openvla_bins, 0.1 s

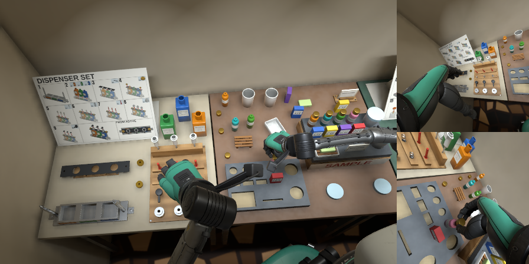R 266 84 1016, 23 53 82, -54 -63 56, 14, tips 15 31 124, 23 59 125, 6 62 125, -10 43 56, -22 42 51. L -16 128 655, 5 50 87, 53 72 -45, 96, tips 15 12 123, 21 -106 124, 4 -106 125, -13 -107 122, -28 -104 102. Base. Camera 1056, -6 -50 -87

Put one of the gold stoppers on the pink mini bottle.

128 128 129 128 128 128 1 128 128 128 128 128 128 128 128 128 128 128 128 128 128 128 128 128 128 128 128 128 255 128 128 128 128 128 128 128 128 128 128 128 128 128 128 128 128 128 128
